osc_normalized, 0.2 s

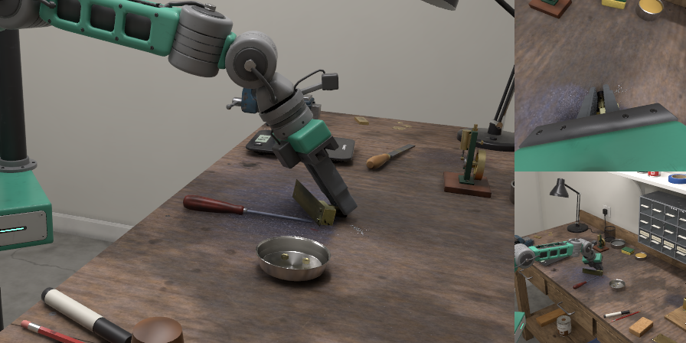R 544 551 23, 26 52 -81, 96 -19 19, 16. Camera 1207 6 338, -82 48 -31, 49 87 6

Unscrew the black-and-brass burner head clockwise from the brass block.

[0.004, 0.000, -0.001, -0.025, -0.107, 0.017, 1.00]
